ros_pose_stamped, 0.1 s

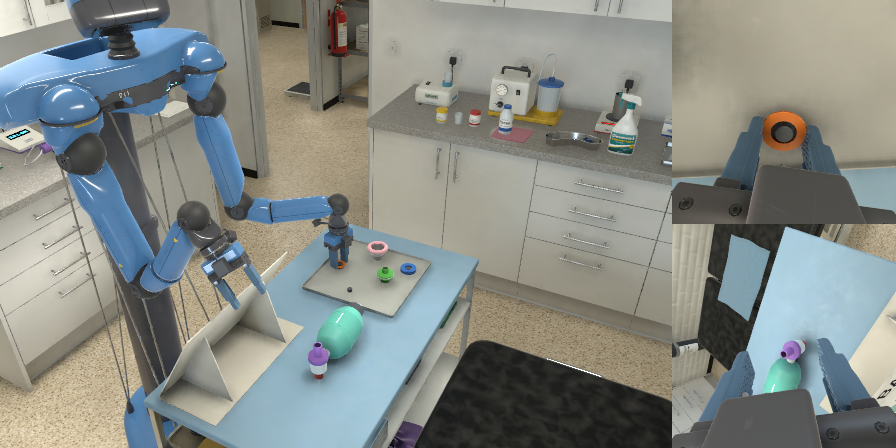R 537 -170 340, 57 6 -82, -65 -57 -50, 64. L 389 429 26, 0 0 -100, -18 -98 0, 41. Base. Camera 1344 -976 1222, -48 70 -52, 83 55 -2
right_pose: {position: {x: 0.5366, y: -0.1701, z: 0.3404}, orientation: {x: -0.849, y: 0.433, z: -0.254, w: 0.166}}
right_gripper: {position: 0.0643}
left_pose: {position: {x: 0.3894, y: 0.4290, z: 0.0257}, orientation: {x: -0.996, y: 0.091, z: 0.000, w: 0.001}}
left_gripper: {position: 0.0405}
base: {forward: 0.0000, left: 0.0000, turn_left: 0.000}

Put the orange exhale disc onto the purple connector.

left_pose: {position: {x: 0.3895, y: 0.4289, z: 0.0256}, orientation: {x: -0.996, y: 0.091, z: -0.001, w: 0.002}}
left_gripper: {position: 0.0510}
